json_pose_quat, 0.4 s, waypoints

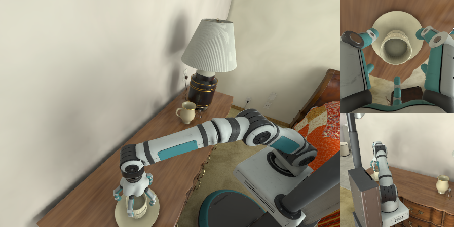R 277 676 141, 1 0 -100, -100 -1 -1, 123, tips 0 -70 147, 66 -21 147, 41 56 147, -41 56 147, -66 -21 147. Camera -20 740 803, 66 -43 -62, -50 -86 7
{"arm": {"position": [0.277, 0.676, 0.141], "rotation": [0.003, -0.709, 0.705, -0.002], "gripper": 0.123, "thumb": [0.000, -0.070, 0.147], "index": [0.066, -0.021, 0.147], "middle": [0.041, 0.056, 0.147], "ring": [-0.041, 0.056, 0.147], "little": [-0.066, -0.021, 0.147]}}

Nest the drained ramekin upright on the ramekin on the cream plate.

{"arm": {"position": [0.271, 0.657, 0.186], "rotation": [0.002, -0.709, 0.705, -0.003], "gripper": 0.136, "thumb": [0.000, -0.076, 0.147], "index": [0.072, -0.024, 0.146], "middle": [0.045, 0.061, 0.147], "ring": [-0.045, 0.062, 0.147], "little": [-0.072, -0.024, 0.147]}}
